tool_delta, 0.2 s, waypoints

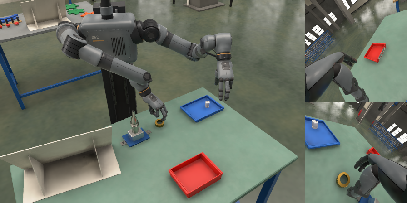R 0 881 1000, 0 100 -1, 79 -1 -61, 62, tips 17 7 124, 27 86 124, 6 86 124, -13 41 66. L 291 677 932, 1 100 -1, -6 1 100, 96, tips 17 13 122, 29 -106 123, 6 -107 125, -13 -40 67. Base. Camera 960, -2 62 79, 100 3 0

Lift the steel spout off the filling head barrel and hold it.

R474493453500500503499t500500500i500501500m500501500r500500499 L500500500t500500500r500500500 B500500500
